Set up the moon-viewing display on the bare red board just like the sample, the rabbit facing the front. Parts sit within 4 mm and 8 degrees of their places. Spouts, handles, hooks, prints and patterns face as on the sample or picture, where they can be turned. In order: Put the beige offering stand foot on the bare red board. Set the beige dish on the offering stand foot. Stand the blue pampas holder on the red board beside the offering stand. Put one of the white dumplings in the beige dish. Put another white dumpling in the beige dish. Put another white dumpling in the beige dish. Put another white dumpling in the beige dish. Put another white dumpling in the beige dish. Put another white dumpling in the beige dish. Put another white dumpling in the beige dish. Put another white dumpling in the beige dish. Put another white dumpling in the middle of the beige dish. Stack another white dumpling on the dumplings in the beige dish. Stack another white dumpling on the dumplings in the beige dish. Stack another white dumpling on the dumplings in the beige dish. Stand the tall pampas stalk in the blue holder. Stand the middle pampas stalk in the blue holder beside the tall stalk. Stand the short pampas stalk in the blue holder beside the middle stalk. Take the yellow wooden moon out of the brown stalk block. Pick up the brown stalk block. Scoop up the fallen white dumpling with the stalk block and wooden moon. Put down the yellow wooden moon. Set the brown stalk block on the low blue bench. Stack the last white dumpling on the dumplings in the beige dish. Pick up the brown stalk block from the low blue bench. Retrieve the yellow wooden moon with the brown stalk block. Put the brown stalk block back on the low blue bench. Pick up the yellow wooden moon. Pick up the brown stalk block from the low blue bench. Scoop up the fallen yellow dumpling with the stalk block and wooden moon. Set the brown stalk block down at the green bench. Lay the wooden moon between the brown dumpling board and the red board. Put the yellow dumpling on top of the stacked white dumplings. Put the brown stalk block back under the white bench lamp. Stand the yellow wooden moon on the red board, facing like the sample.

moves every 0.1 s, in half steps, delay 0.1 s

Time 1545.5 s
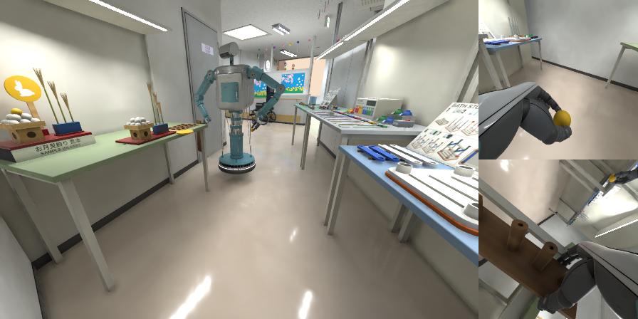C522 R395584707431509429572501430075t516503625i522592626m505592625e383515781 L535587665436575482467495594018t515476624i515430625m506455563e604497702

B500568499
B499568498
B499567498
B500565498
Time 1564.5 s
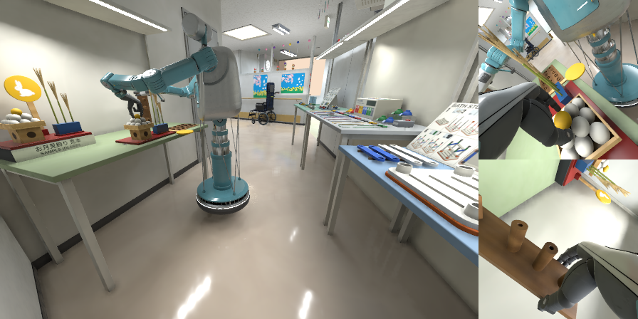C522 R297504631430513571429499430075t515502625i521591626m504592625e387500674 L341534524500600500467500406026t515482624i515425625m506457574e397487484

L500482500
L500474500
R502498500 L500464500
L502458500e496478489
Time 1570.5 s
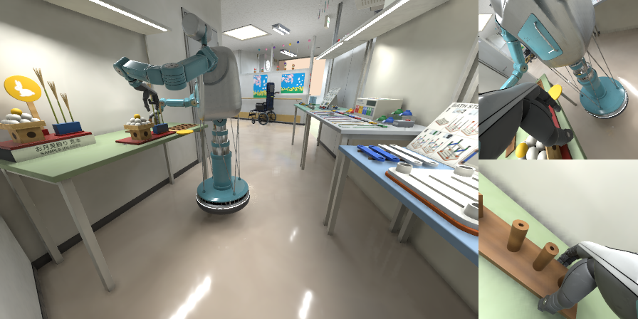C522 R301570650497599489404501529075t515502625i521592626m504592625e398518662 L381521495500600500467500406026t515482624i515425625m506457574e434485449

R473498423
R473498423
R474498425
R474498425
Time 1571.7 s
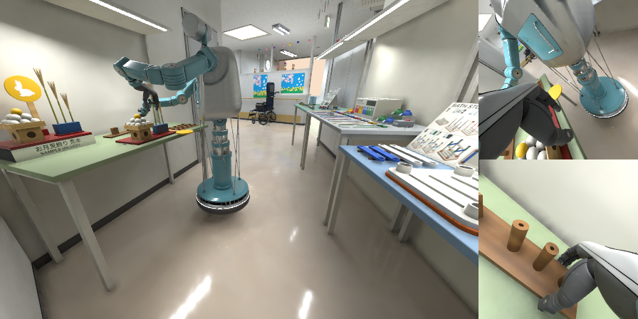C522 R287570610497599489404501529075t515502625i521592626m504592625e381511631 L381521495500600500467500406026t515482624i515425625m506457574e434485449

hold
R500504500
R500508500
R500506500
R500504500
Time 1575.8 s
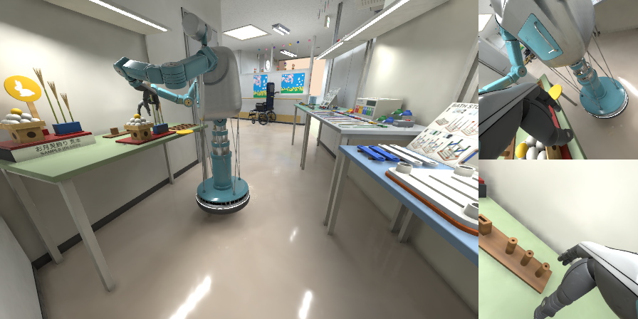C522 R302542615497599489404500529096t515491624i521603625m504603625e389517645 L382521495500600500467500406026t515482624i515425625m506457574e434484449

B486491483
B476484470
B466477458
B458473448
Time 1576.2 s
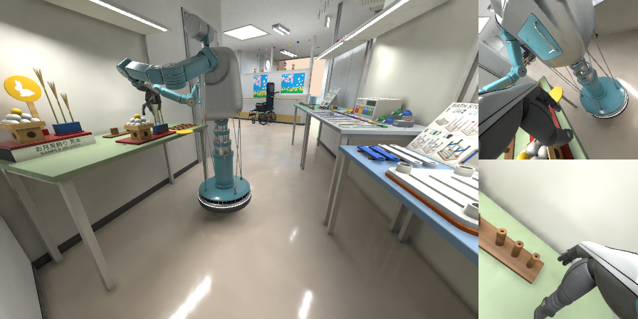C522 R309542627497599490406501534096t515491624i521603625m504603625e397517653 L382521504500600500462500408026t515482624i515425625m506457574e433484455

B452470441
B448467436
B446466433
B446466433
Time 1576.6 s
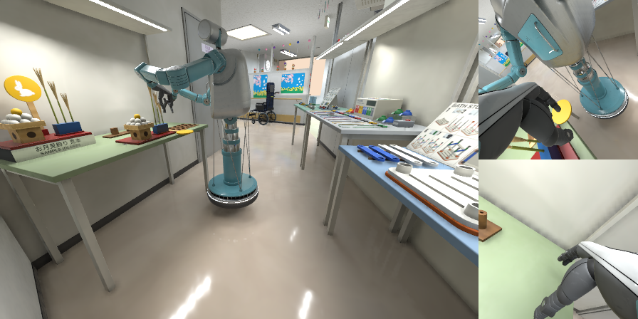C522 R338542670495599490413501550096t515491624i521603625m504603625e429517680 L389521536500600500446500416026t515482624i515425625m506457574e430484479

B448468436
B453471442
B459474449
B467479458
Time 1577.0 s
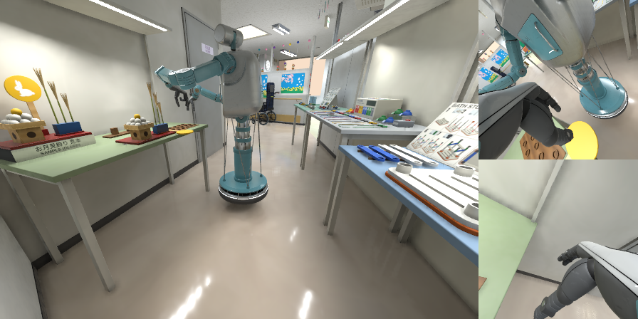C522 R379542711493599491425500566096t515491624i521603625m504603625e470517703 L402521570500600500431500428026t515482624i515425625m506457574e431484505

R498500500 B477484470
B487491482
B495497494
hold
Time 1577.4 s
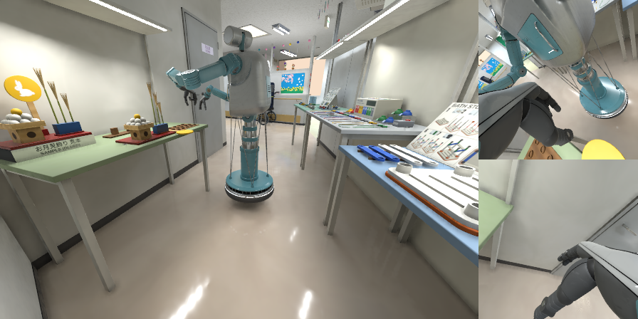C522 R402542729492599492432500573096t515491624i521603625m504603625e492517711 L412521585500600500424500435026t515482624i515425625m506457574e434484518

hold
hold
hold
hold
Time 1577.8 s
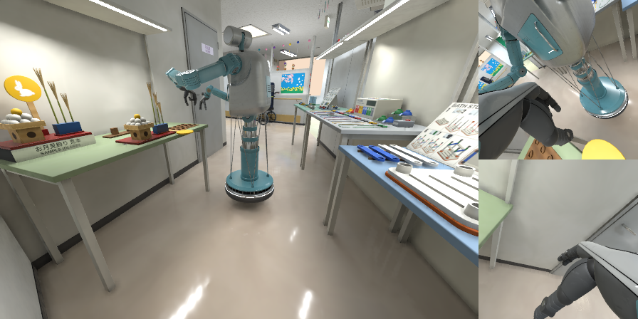C522 R402542728492599492432500573096t515491624i521603625m504603625e492517711 L411521585500600500424500435026t515482624i515425625m506457574e434484518

hold
R500502500 L500502500
R500514500e494522480 L500514500e502536509
R500530500e489544463 L500528500e503566515
R500534500e487552461 L500534500e501572515
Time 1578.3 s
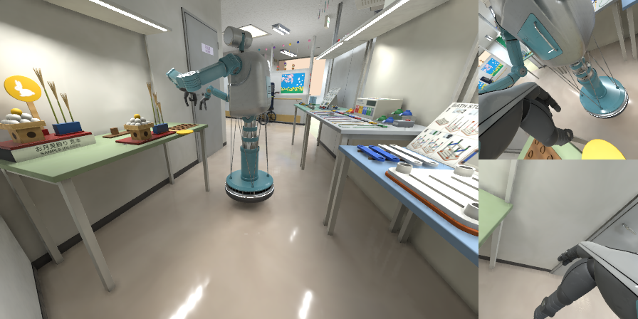C522 R402544728492599492432501573096t515491624i521603625m504603625e492519709 L411523585500600500424500435026t515482624i515425625m506457574e434486519

R498518500e487538465 L498520500e502552513
R500504500e489518471 Le502528511
L502498500
hold
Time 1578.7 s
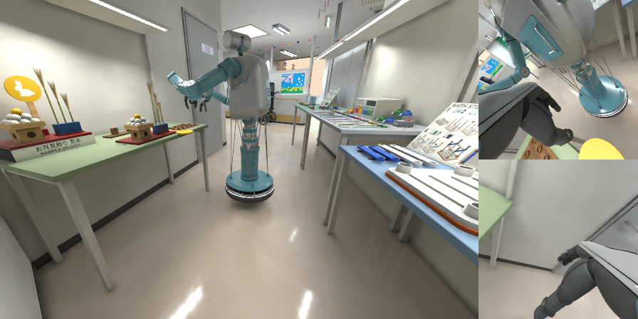C522 R402548728492599492432500573096t515491624i521603625m504603625e489527702 L411526585500600500424500435026t515482624i515425625m506457574e435498521

hold
hold
Lt500501500i500498500m500500501
Lt500506501i501492501m500500507
Lt500517501i502485501m498488532
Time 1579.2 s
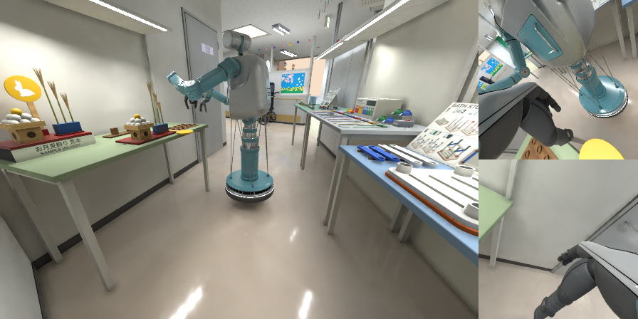C522 R402548728492599492432500573096t515491624i521603625m504603625e489527701 L411527585500600500424500435026t515482624i515424625m506457574e435498521

Lt501523500i505478500m498459547
Lt501522498i505480498m498446539
Lt500515497i504488498m500454518
Lt500508498i502493498m500472503
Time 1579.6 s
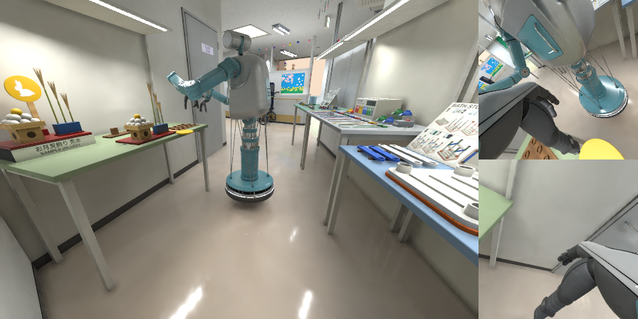C522 R402548728492599492432500573096t515491624i521603625m504603625e489527701 L411527585500600500424500435077t515504625i519402626m504423622e435498521

Li501496499m500486500
hold
Lm500498500
hold
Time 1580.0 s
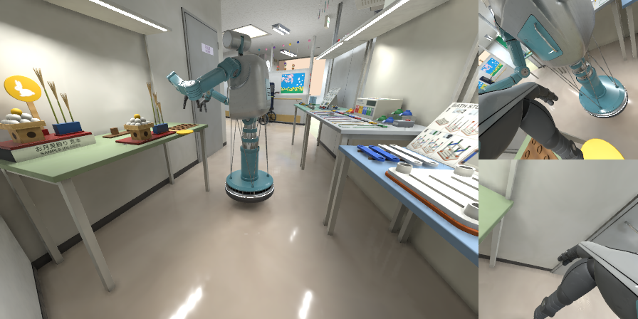C522 R402548728492599492432500573096t515491624i521603625m504603625e489527701 L411527585500600500424500435096t515512623i521394624m504394625e435498521

Lt500496501i500503501m500502500
L502510498500498502500t500488501i500512501m500507500
L505522497498494502500t500483501i500516501m500512500
L511544496495490505500t500486500i500513500m500513500
L518568493492484509500t500487500i500512500m500512500
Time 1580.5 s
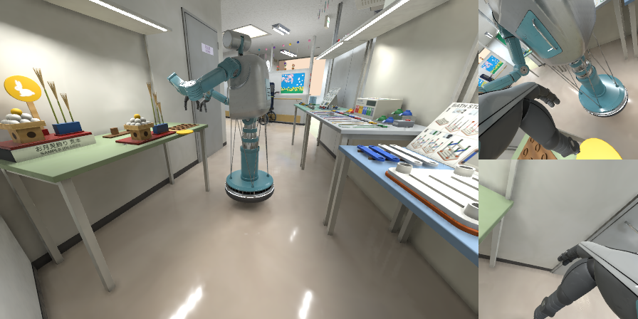C522 R402548728492599492432500573096t515491624i521603625m504603625e489527701 L412530584499600499426498433077t515498624i521408625m504403625e436498520

L524584491492478511500t500487500i500513500m500512500
L529590487491476513500t500494500i500511500m500512500
L531586486493476515500t500496500i500505500m500511500
L531578488494476517500t500497500i500503500m500505500
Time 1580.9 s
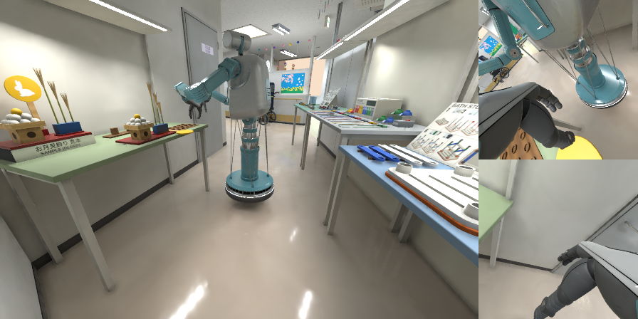C522 R402548728492599492432501573096t515491624i521603625m504603625e489527701 L417548582491599491438488423051t515486624i521422625m504418625e444501514

L529570487496478518500i500501500m500504500
L527562489498480518500t500499500i500502500m500501500
L525554489501480516500i500500501
L522546490503480517500t500499500i500501500
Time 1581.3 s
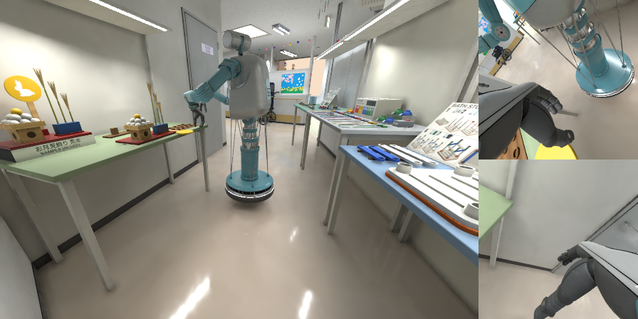C522 R402548728492599492432501573096t515491624i521603625m504603625e489527701 L422562579480597487453479414045t515484624i521424625m504423625e453501507

L520538492504482519500t500494500i500504500m500502500
L520532494506482520500t500499500i500500499m500501500
L518526493509484518500i500499500
L513522495509484516500
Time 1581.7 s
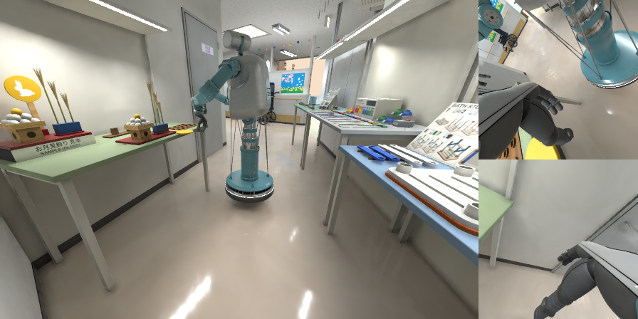C522 R402548728492599492432501573096t515491624i521603625m504603625e489527701 L426570577469594487469477408042t516482624i521425625m504424625e461499502

L511518498509484516500
L509514498511486516500
L508510500513486517500
L506506499513486517500
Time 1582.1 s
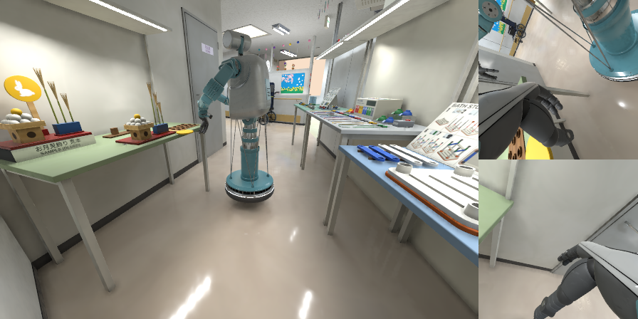C522 R402548728492599492432501573096t515491624i521603625m504603625e489527701 L428573577459591490482481404044t515483624i521424625m504424625e468498499

L506504499515488517500
L504502499515488515500
L502502500515488515500
L500500500518488514500
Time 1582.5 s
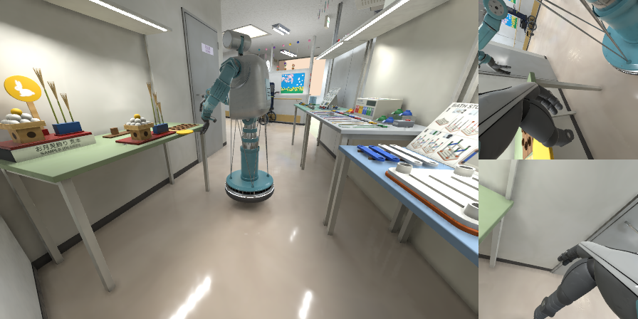C522 R402548728492599492432501573096t515491624i521603625m504603625e489527701 L429574577450586495493490401044t515483624i521424625m504424625e477499497

L500500498518488514500
L501500496518490514500
L501498496518490514500
L498498498520490512500
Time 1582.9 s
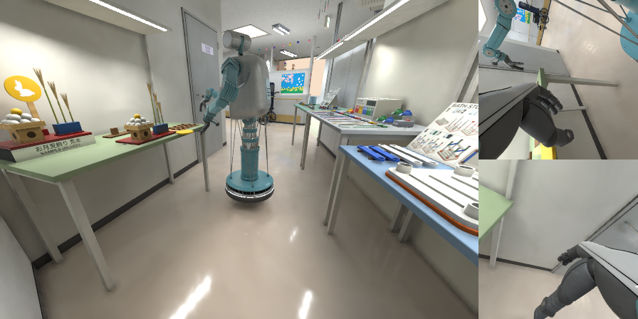C522 R402548728492599492432501573096t515491624i521603625m504603625e489527701 L429573577442581502501503400044t515483624i521424625m504424625e488501498

L499498496520490512500
L499498494520490510500
L500498492520490510500
L500500492520492510500
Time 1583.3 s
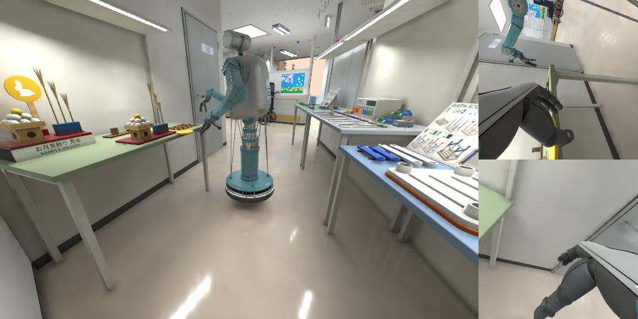C522 R402548728492599492432500573096t515491624i521603625m504603625e489527701 L428573576435575509507518402044t515483624i521424625m504424625e499503500

L500500492522492511500
L500500492523492509500
L500502490523492509500
L498504487523492507500
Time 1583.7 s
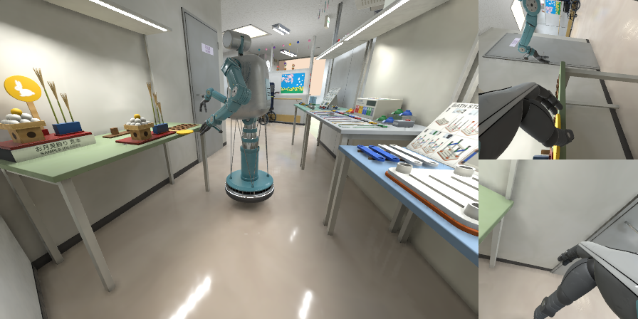C522 R402548728492599492432500573096t515491624i521603625m504603625e489527701 L428572575429569517511534407044t515483624i521424625m504424625e505505503

L499504485525492507500
L501504486525492507500
L501504486525490507500
L498504487527490507500
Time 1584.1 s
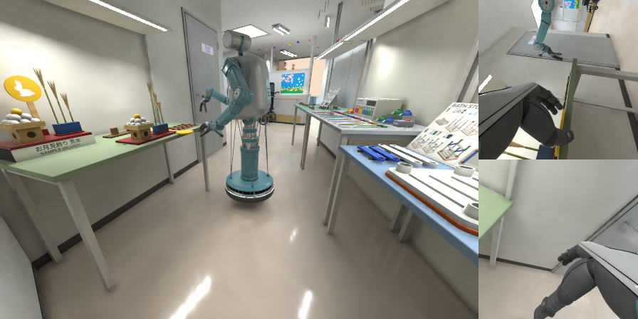C522 R402548728492599492432500573096t515491624i521603625m504603625e489527701 L428573572424561524514551415044t515483624i521424625m504424625e508507505

L499506485527492507500
L501506486529492506500
L499506485529492506500
L498506487529490508500
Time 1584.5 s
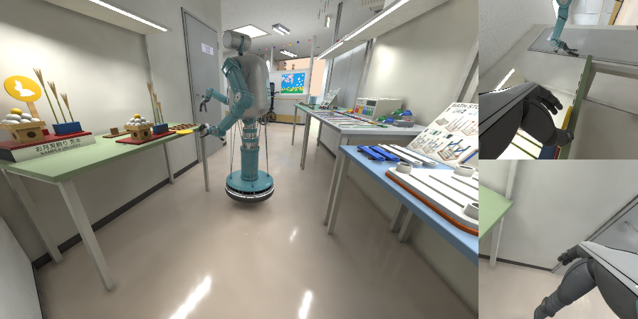C522 R402548728492599492432500573096t515491624i521603625m504603625e489527701 L428573569420551531516569429044t515483624i521424625m504424625e509512509

L498506489531490508500
L498508489533490509500
L498508491533490509500
L497506493533490509500
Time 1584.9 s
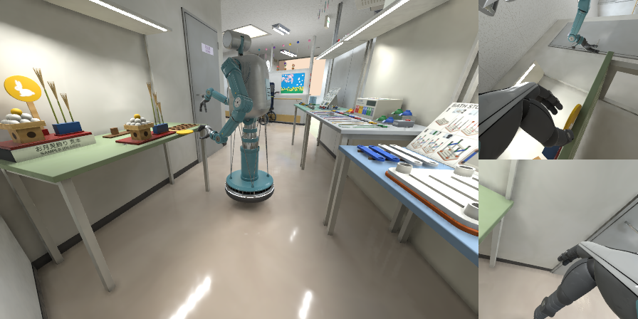C522 R402548728492599492432500573096t515491624i521603625m504603625e489527701 L427574567415538536516584448044t515483624i521424625m504424625e508518515

L496504497535492511500
L496504501535492511500
L495504505534490513500
L494504509534490513500
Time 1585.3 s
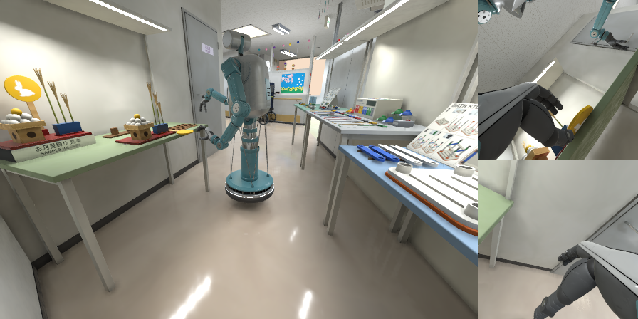C522 R402548728492599492432500573096t515491624i521603625m504603625e489527701 L426575567410522538511595472044t515483624i521424625m504424625e505526525

L494502511534492513500
L493498513530492512500
L496498511522494511500
L496498509513496507500
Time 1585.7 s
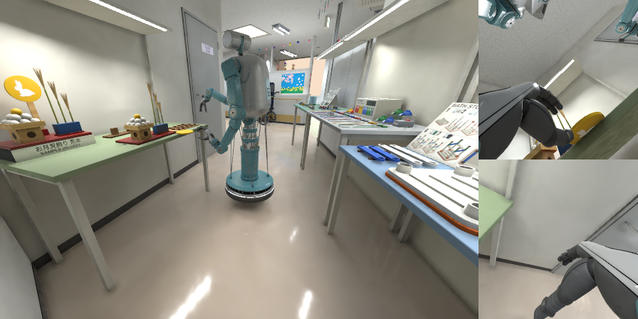C522 R402548728492599492432500573096t515491624i521603625m504603625e489527701 L425574569407504536503600495044t515483624i521424625m504424625e499534537

L497498505505498503500
L500500502
hold
hold
L487500505t500499500i500501500m500501500
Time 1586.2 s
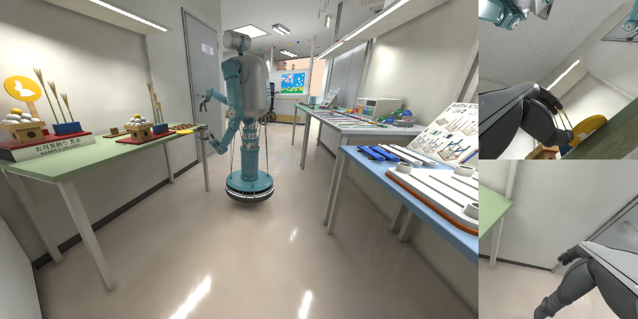C522 R402548728492599492432500573096t515491624i521603625m504603625e489527701 L425574570406500534500600500044t515483624i521424625m504424625e497536541

L471500511t500495500i500505500m500505500
L456500518
L445500522500502500500t500499500i500501500m500501500
L440500525t500496500i500503500m500501500
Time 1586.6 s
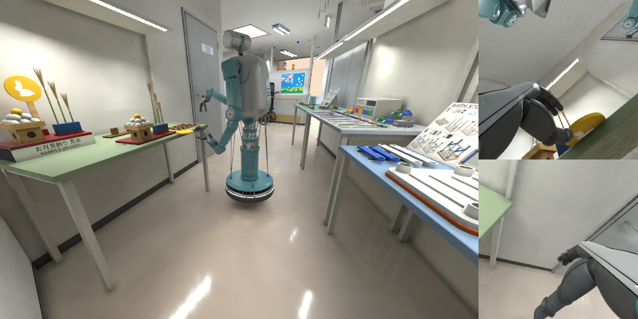C522 R402548728492599492432500573096t515491624i521603625m504603625e489527701 L419574572406500535500600500037t515480624i521428625m504428625e493537543

L438500524t500499500i500501500
L442502523t500498500i500502500
L449500520i500499500
L460500516
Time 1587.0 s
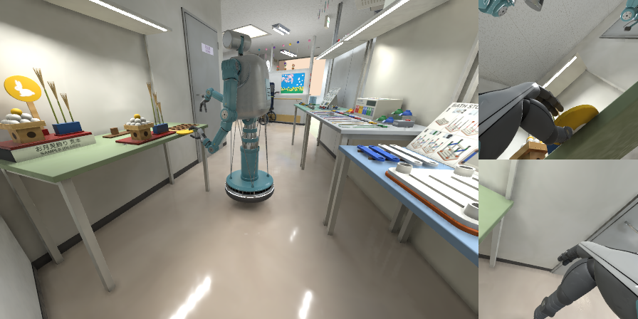C522 R402548728492599492432500573096t515491624i521603625m504603625e489527701 L407574577406500535500600500033t516478624i521429625m504429625e483538548

L469500510
L478500508
L482500509
L489500506
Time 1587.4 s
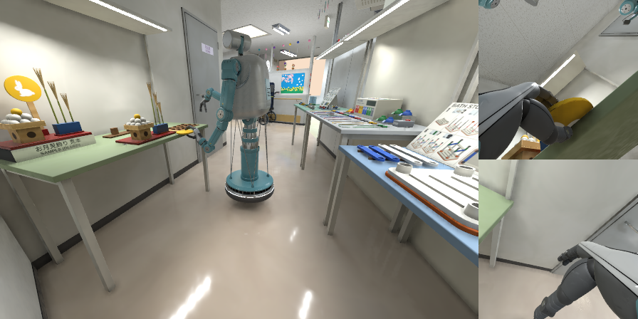C522 R402548728492599492432500573096t515491624i521603625m504603625e489527701 L400574579406500535500600500034t516478624i521428625m504429625e476538552

hold
hold
hold
hold
Lt500498500i500503500m500502500
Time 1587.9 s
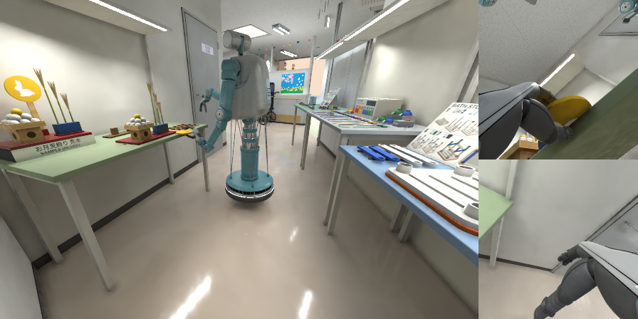C522 R402548728492599492432500573096t515491624i521603625m504603625e489527701 L398574580406500535500600500034t516478624i521428625m504429625e475538553

Lt500496500i500505500m500505500
Lt500496500i500505500
Lt499496500i500505500m500505500
Lt499496500i500505500m500505500
Lt500496500i500506500m500505500
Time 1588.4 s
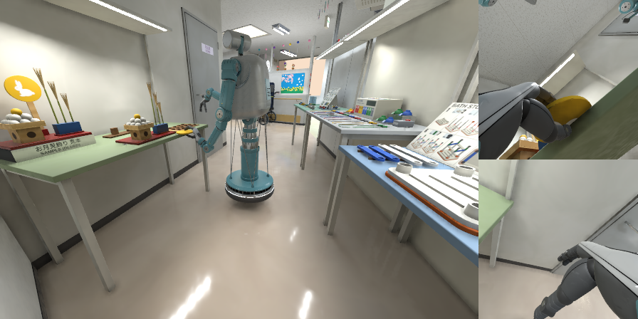C522 R402548728492599492432500573096t515491624i521603625m504603625e489527701 L398574580406500535500600500024t516473624i521434626m504434625e475538553

Lt500496500i500506500m500505500
Lt500496500i500506500m500505500
Lt500496500i500506500m500505500
Lt500496500i500506500m500505500
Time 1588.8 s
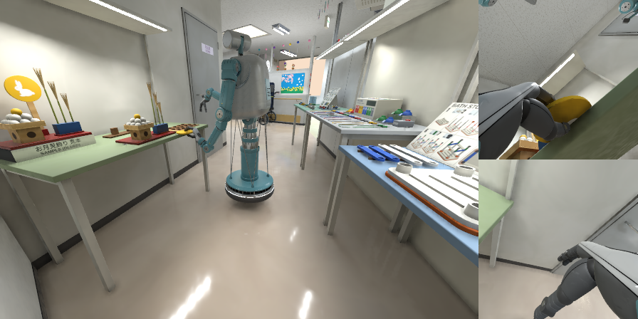C522 R402548728492599492432500573096t515491624i521603625m504603625e489527701 L398574580406500535500600500013t515469624i521441626m504440625e475538553

Lt500496500i500501499m500505500
L500502500t500496500i500500499m500505500
Lt500497499i500505499m500501499
Lt500493498i499508498m500502498
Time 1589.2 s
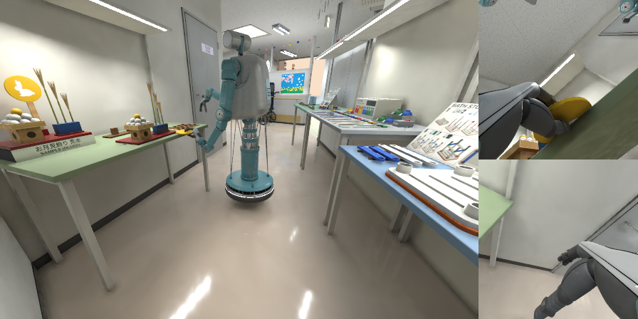C522 R402548728492599492432500573096t515491624i521603625m504603625e489527701 L398574580406500535500600500006t515466625i521443625m504444626e475538553

Lt501489496i499511497m500504497
hold
hold
hold
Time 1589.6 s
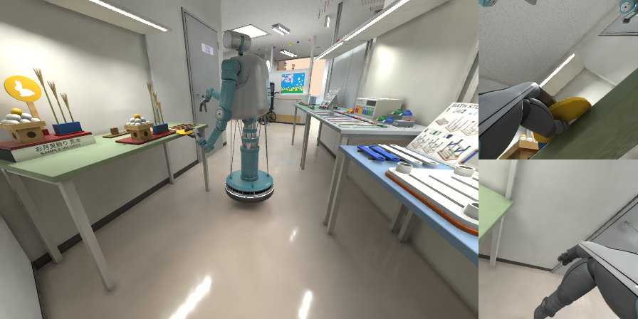C522 R402548728492599492432500573096t515491624i521603625m504603625e489527701 L398574580406500535500600500004t515465624i521445626m504444625e475538553

hold
hold
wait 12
R498498491500494502500 L500498500
R495498483500488502500e508502512 L500494500498500498500
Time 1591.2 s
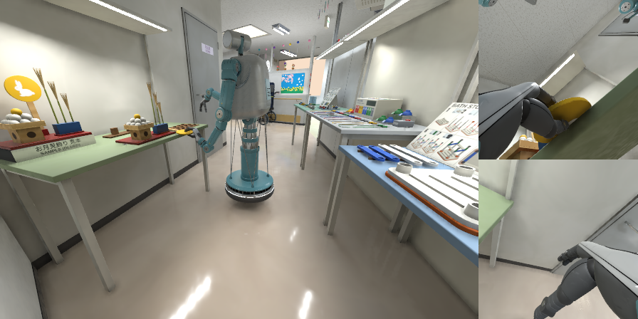C522 R402548728492599492432500573096t515491624i521603625m504603625e489527701 L398574580406500535500600500004t515465624i521445626m504445625e475538553

R494498470499480504500e514500521 L498488500499500494500
R491496462499476506500e513502515 L500484500499500494500
R490496457499472506500 L500482500497500495500
R488496457499470506500 L500482500497500493500
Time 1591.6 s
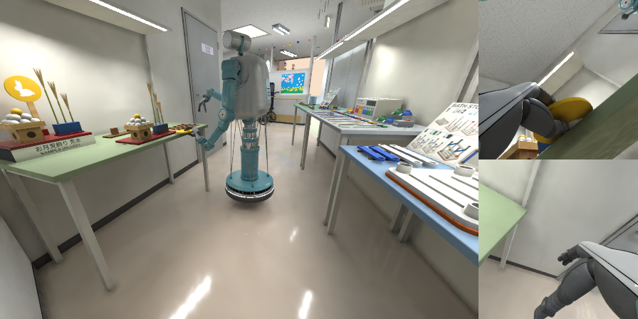C522 R400547721490599490421498562096t515491624i521603625m504603625e491527704 L398571580407504535504600499004t515465624i521446626m504445625e480538548

R488496457498470508500 L498472500496500489500e535488456
R489496455498470508500 L498460502495500487500e545484448
R489496455499470506500 L495450503493500482500e551480447
R489496455499470506500 L493444503494500480500
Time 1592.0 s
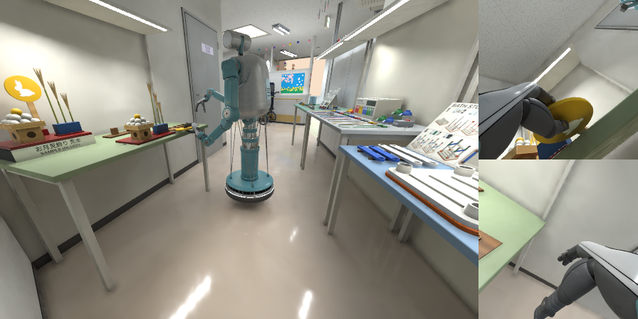C522 R398546712488598488410494543096t515491624i521603625m504603625e493527704 L398565581407514535513599495004t515465624i521446626m504445625e489536540

R488494457498470508500 L491440504494500480500
R489496455499470506500 L490440508492500480500
R488498457499470506500 L488438510492500478500
R488496457499470506500 L484440509492500478500
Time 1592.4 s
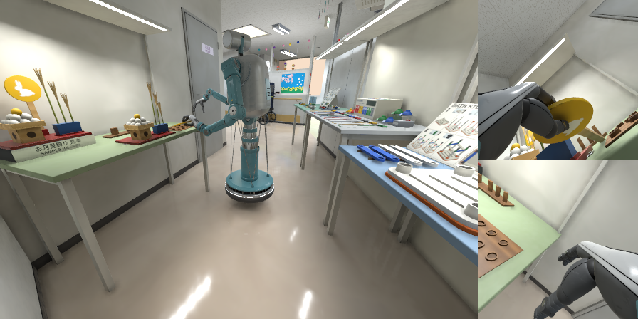C522 R395545702487598484403491522096t515491624i521603625m504603625e493527704 L396554582411530533528595490004t515465624i521446626m504445625e499531531

R488496457498470508500 L482442509494500480500
R489496455498470508500 L482442511494500480500
R489496455499470506500 L479442512492500480500
R488494457499470506500 L477444514492502478500
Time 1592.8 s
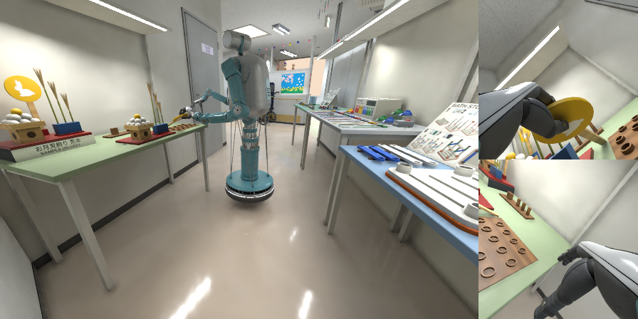C522 R393545692486597481401486500096t515491624i521603625m504603625e491526705 L392542583416545531543589485004t515465624i521446626m504445625e505530532

R488496457499470506500 L475444513492502478500
R487496454498470508500 L474446515492500480500
R487496454498470508500e482486507 L473448515492500480500
R488496457497470505500e480482516 L470450516492500478500e443524568
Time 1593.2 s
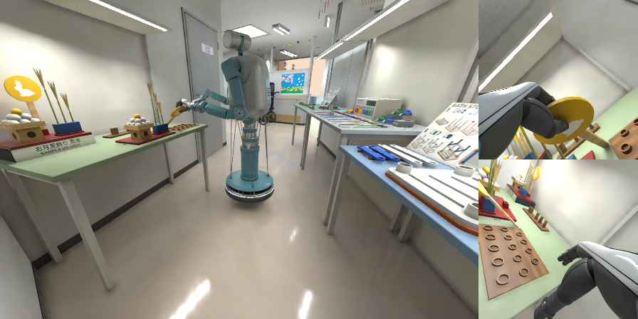C522 R390544683486596477404481478096t515491624i521603625m504603625e488525704 L387531586425559528556581480004t515465624i521446626m504445625e505536547

R488496459499470506500e478482510 L468452516492500478500e426516542
R488496457499470506500e476484499 L466452516492500478500e414510523
R489494455499470506500e476480499 L466452516492500478500e402502509
R489496455499470506500e473476505 L464456517490500478500e393494495
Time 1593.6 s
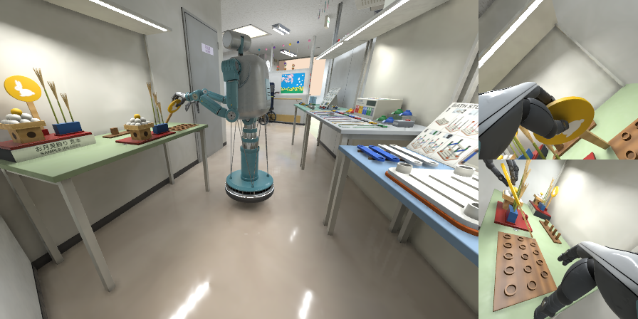C522 R388543673487595473412477458096t515491624i521603625m504603625e483521706 L380520589435572525568569475004t515465624i521446626m504445625e490540558

R487496454498470508500e470472506 L462458517490500478500e388484488
R486496456498470508500e469472502 L462458517492500478500e386474487
R488496457499472506500e467474489 L460458516492500478500e390466500
R488496457499472506500 L458460516492500478500
